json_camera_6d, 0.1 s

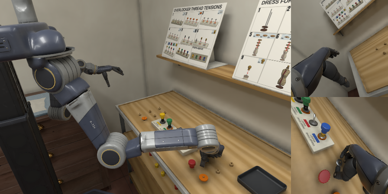R 246 259 777, 3 88 47, 55 -40 73, 18, tips 17 24 107, 17 70 108, 7 44 68, -10 42 59, -22 41 53. L -198 -115 1249, 52 67 53, -74 67 -11, 96, tips 15 12 123, 21 -106 124, 4 -106 125, -13 -107 122, -28 -104 102. Base. Camera 589, -8 -91 -41
{"right": {"position": [0.246, 0.259, 0.777], "rotation": [-0.831, -0.235, 0.504, 0.555, -0.404, 0.728], "gripper": 0.018, "thumb": [0.017, 0.024, 0.107], "index": [0.017, 0.070, 0.108], "middle": [0.007, 0.044, 0.068], "ring": [-0.010, 0.042, 0.059], "little": [-0.022, 0.041, 0.053]}, "left": {"position": [-0.198, -0.115, 1.249], "rotation": [0.427, 0.335, -0.840, -0.738, 0.665, -0.110], "gripper": 0.096, "thumb": [0.015, 0.012, 0.123], "index": [0.021, -0.106, 0.124], "middle": [0.004, -0.106, 0.125], "ring": [-0.013, -0.107, 0.122], "little": [-0.028, -0.104, 0.102]}, "base": [0.000, 0.000, 0.000]}

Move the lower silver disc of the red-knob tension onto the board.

{"right": {"position": [0.245, 0.256, 0.776], "rotation": [-0.831, -0.235, 0.504, 0.555, -0.404, 0.727], "gripper": 0.019, "thumb": [0.017, 0.024, 0.107], "index": [0.018, 0.069, 0.108], "middle": [0.007, 0.043, 0.073], "ring": [-0.010, 0.042, 0.063], "little": [-0.021, 0.040, 0.057]}, "left": {"position": [-0.198, -0.115, 1.249], "rotation": [0.427, 0.335, -0.840, -0.738, 0.666, -0.110], "gripper": 0.096, "thumb": [0.015, 0.012, 0.123], "index": [0.021, -0.106, 0.124], "middle": [0.004, -0.106, 0.125], "ring": [-0.013, -0.107, 0.122], "little": [-0.028, -0.104, 0.102]}, "base": [0.000, 0.000, 0.000]}
